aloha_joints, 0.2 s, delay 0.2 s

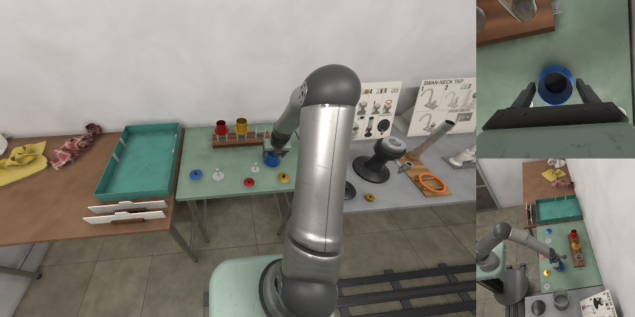R joints 11 37 3 109 -3 18 -1, 583 -85 51, 26 -3 -97, -10 -99 0, 82. Torso joints 516. Base. Camera 10 143 724, 64 -6 -76, -9 -100 0
[0.195, 0.652, 0.045, 1.903, -0.047, 0.323, -0.017, 0.75, 0.516, 0.000, 0.000, 0.000]

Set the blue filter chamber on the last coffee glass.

[0.188, 0.651, 0.039, 1.903, -0.045, 0.323, -0.008, 0.47, 0.516, 0.000, 0.000, 0.000]
